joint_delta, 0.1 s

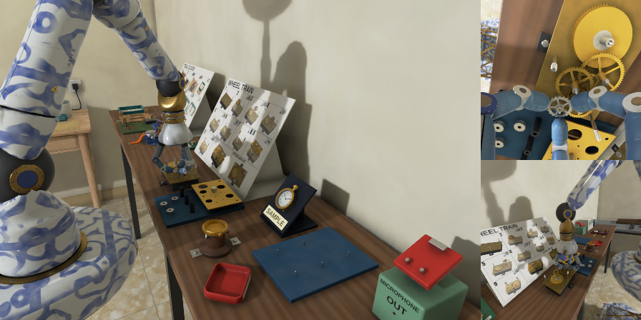R joints -25 23 14 114 -9 43 53, 389 244 915, 0 -1 -100, 99 -15 0, 26, tips 0 -22 132, 18 10 132, -18 9 132. Torso joints 523. Base. Camera 189 -604 1303, 39 84 -38, 90 -43 -1

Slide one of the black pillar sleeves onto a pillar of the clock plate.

R500500500500500500500503t500500500i502501500m499502500 B500500500
